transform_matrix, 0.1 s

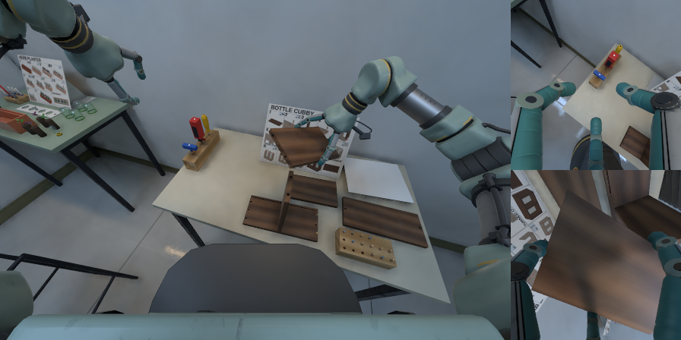R 559 -206 306, 10 37 -92, -47 84 29, 142, tips 0 -74 146, 76 36 144, -74 36 145. L 575 338 490, 60 10 -80, 65 -64 41, 64, tips 0 40 146, 35 -20 146, -35 -20 147. Base. Head 0 49. Camera 105 0 686, 66 0 -76, 0 -100 0
right matrix: -0.879 -0.466 0.101 0.559 -0.401 0.837 0.373 -0.206 -0.258 0.287 -0.922 0.306; gripper: 0.142; thumb: 0.000 -0.074 0.146; index: 0.076 0.036 0.144; middle: -0.074 0.036 0.145
left matrix: 0.474 0.648 0.596 0.575 0.758 -0.645 0.098 0.338 0.448 0.406 -0.797 0.490; gripper: 0.064; thumb: 0.000 0.040 0.146; index: 0.035 -0.020 0.146; middle: -0.035 -0.020 0.147
base: 0.000 0.000 0.000
head: 0.001 0.851

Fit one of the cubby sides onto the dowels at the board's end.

right matrix: -0.747 -0.653 0.125 0.546 -0.533 0.701 0.473 -0.202 -0.397 0.287 -0.872 0.313; gripper: 0.129; thumb: 0.001 -0.067 0.148; index: 0.030 0.026 0.150; middle: -0.027 0.027 0.150
left matrix: 0.474 0.648 0.596 0.575 0.759 -0.644 0.097 0.338 0.447 0.407 -0.797 0.490
